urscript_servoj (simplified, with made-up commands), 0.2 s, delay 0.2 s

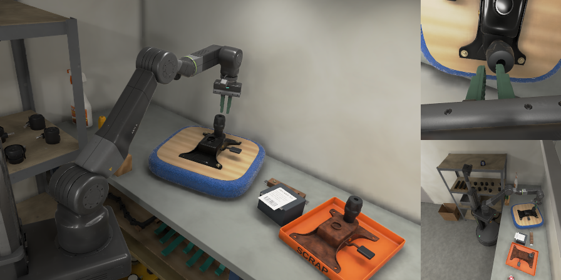R joints -30 55 31 0 94 -22, 690 284 1157, 0 0 -100, -78 63 0, 14. Torso joints 533. Base. Camera -21 -822 1711, 45 76 -47, 88 -46 9
servoj([-0.5168, 0.9533, 0.5389, 0.0000, 1.6445, -0.3769])
rq_move(221)
set_torso([0.533])
set_base([0.000, 0.000, 0.0000])

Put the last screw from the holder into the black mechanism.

servoj([-0.3798, 0.9579, 0.6226, 0.0015, 1.5588, -0.2429])
set_base([0.000, 0.000, 0.0001])
